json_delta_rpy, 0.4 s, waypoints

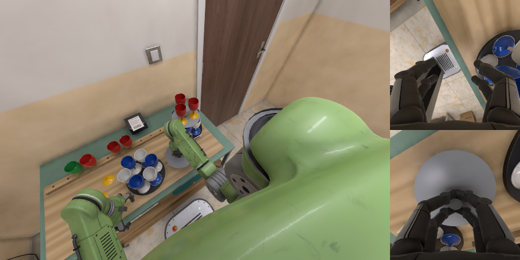R 430 -163 872, 0 0 -100, 37 93 0, 0, tips 19 -3 144, 18 6 146, -18 5 146, -18 -4 145. L 285 183 952, 0 0 -100, 87 -49 0, 72, tips 18 44 147, 18 -44 147, -18 -44 147, -18 44 147. Base. Camera 91 -42 1612, 47 -33 -82, -57 -82 0

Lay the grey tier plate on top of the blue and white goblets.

{"right": {"position": {"x": -0.4, "y": -0.2, "z": 75.1}, "thumb": {"thumb_x": -0.1, "thumb_y": 37.9, "thumb_z": -33.5}, "index": {"index_x": 0.0, "index_y": -52.4, "index_z": -57.8}, "middle": {"middle_x": 0.0, "middle_y": -51.9, "middle_z": -57.2}, "ring": {"ring_x": 0.0, "ring_y": 50.3, "ring_z": -55.3}}, "left": {"position": {"x": -0.1, "y": 0.0, "z": 0.0}, "thumb": {"thumb_x": 0.6, "thumb_y": 0.2, "thumb_z": 0.3}, "index": {"index_x": 0.0, "index_y": -0.8, "index_z": 0.1}, "middle": {"middle_x": 0.0, "middle_y": -0.1, "middle_z": 0.2}, "ring": {"ring_x": 0.0, "ring_y": -0.1, "ring_z": 0.1}}, "base": {"forward": 0.0, "left": -0.2, "turn_left": 0.0}}
